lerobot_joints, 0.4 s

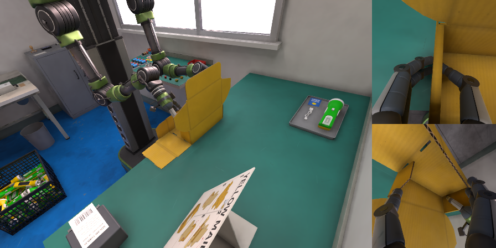R joints -18 5 114 -20 -77 -118, 564 -61 94, 27 36 -89, -80 60 0, 126, tips 0 -74 145, 12 73 147, -12 71 147. L joints -2 5 98 41 -71 72, 630 139 28, 64 1 -77, -3 -100 -4, 5, tips 0 14 143, 12 -8 145, -12 -8 145. Torso joints 586. Base. Camera 1082 -510 602, -57 53 -63, 74 66 -12
{"right_j1.pos": -18.1, "right_j2.pos": 5.4, "right_j3.pos": 113.7, "right_j4.pos": -19.7, "right_j5.pos": -76.8, "right_j6.pos": -117.8, "right_grip.pos": 100, "right_thumb_x.pos": 0.0, "right_thumb_y.pos": -74.0, "right_thumb_z.pos": 145.3, "right_index_x.pos": 11.5, "right_index_y.pos": 72.7, "right_index_z.pos": 146.9, "right_middle_x.pos": -11.5, "right_middle_y.pos": 71.2, "right_middle_z.pos": 146.8, "left_j1.pos": -2.0, "left_j2.pos": 5.1, "left_j3.pos": 98.4, "left_j4.pos": 40.8, "left_j5.pos": -70.6, "left_j6.pos": 72.1, "left_grip.pos": 4, "left_thumb_x.pos": 0.0, "left_thumb_y.pos": 14.3, "left_thumb_z.pos": 143.3, "left_index_x.pos": 11.5, "left_index_y.pos": -8.0, "left_index_z.pos": 145.4, "left_middle_x.pos": -11.5, "left_middle_y.pos": -7.9, "left_middle_z.pos": 145.0, "t1.pos": 585.9, "forward.pos": 0.0, "left.pos": 0.0, "turn_left.pos": 0.0}

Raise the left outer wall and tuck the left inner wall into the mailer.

{"right_j1.pos": -17.8, "right_j2.pos": 5.8, "right_j3.pos": 112.4, "right_j4.pos": -18.9, "right_j5.pos": -77.0, "right_j6.pos": -118.3, "right_grip.pos": 91, "right_thumb_x.pos": 0.0, "right_thumb_y.pos": -70.6, "right_thumb_z.pos": 146.7, "right_index_x.pos": 11.5, "right_index_y.pos": 72.3, "right_index_z.pos": 146.8, "right_middle_x.pos": -11.5, "right_middle_y.pos": 68.0, "right_middle_z.pos": 148.8, "left_j1.pos": -2.6, "left_j2.pos": 3.6, "left_j3.pos": 95.8, "left_j4.pos": 41.4, "left_j5.pos": -65.4, "left_j6.pos": 68.2, "left_grip.pos": 0, "left_thumb_x.pos": 0.0, "left_thumb_y.pos": 9.5, "left_thumb_z.pos": 141.5, "left_index_x.pos": 11.5, "left_index_y.pos": -2.6, "left_index_z.pos": 143.2, "left_middle_x.pos": -11.5, "left_middle_y.pos": -4.4, "left_middle_z.pos": 143.8, "t1.pos": 583.4, "forward.pos": 0.0, "left.pos": -0.2, "turn_left.pos": 0.0}
